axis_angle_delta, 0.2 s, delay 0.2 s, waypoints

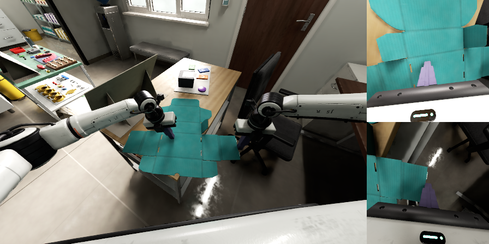R 392 -306 826, 0 0 -100, -21 -98 0, 0. L 496 7 816, 7 -28 -96, -19 -95 26, 0. Base. Head -7 50. Camera 145 -10 1335, 64 -8 -76, -12 -99 0

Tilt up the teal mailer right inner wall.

right position: 0.7 2.8 3.9; rotation: 0.98 -0.20 0.00 4.8
left position: -0.1 0.3 -0.7; rotation: 0.90 0.38 0.20 0.6; gripper: 0.0
base: 0.0 0.0 0.0
